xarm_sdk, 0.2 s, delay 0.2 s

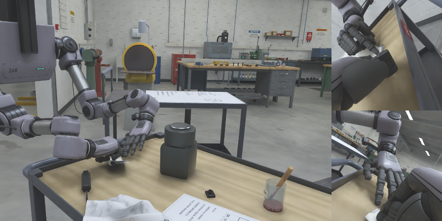R 592 19 852, -2 55 -83, 13 83 55, 0, tips 21 44 80, 20 48 125, 5 43 75, -11 40 66, -27 38 60. L 589 161 825, 22 -8 -97, -15 98 -12, 38, tips 55 -91 68, 29 -136 105, 5 -153 102, -20 -145 97, -44 -122 85. Base. Camera 1282 -643 1267, -56 80 -23, 81 58 3
right.set_servo_cartesian([591.9, 19.1, 852.0, 146.8, -5.0, 174.2])
right.set_gripper_position(0)
right.move_thumb(21.0, 44.5, 80.3)
right.move_index(20.5, 48.1, 124.9)
right.move_middle(5.0, 43.4, 74.6)
right.move_ring(-11.3, 39.8, 66.4)
right.move_little(-27.0, 37.5, 59.5)
left.set_servo_cartesian([588.9, 160.9, 825.3, -173.0, 11.8, -169.6])
left.set_gripper_position(335)
left.move_thumb(54.7, -91.4, 68.2)
left.move_index(29.3, -135.5, 104.6)
left.move_middle(5.0, -153.0, 101.6)
left.move_ring(-20.1, -144.9, 96.9)
left.move_little(-44.3, -122.4, 85.2)
base.move(0.0, 0.0, 0.0)

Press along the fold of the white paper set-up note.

right.set_servo_cartesian([590.2, 20.4, 849.9, 147.3, -5.0, 174.7])
right.move_thumb(21.0, 44.6, 80.3)
right.move_index(20.2, 47.4, 124.7)
right.move_ring(-11.2, 39.9, 66.4)
left.set_servo_cartesian([600.4, 146.4, 840.2, -174.5, 11.9, -171.6])
left.set_gripper_position(322)
left.move_thumb(56.2, -91.4, 68.2)
left.move_index(28.6, -132.3, 107.3)
left.move_middle(5.0, -153.5, 101.1)
left.move_ring(-20.4, -145.2, 96.6)
left.move_little(-44.8, -122.4, 85.1)
base.move(0.0, 0.1, 0.0)
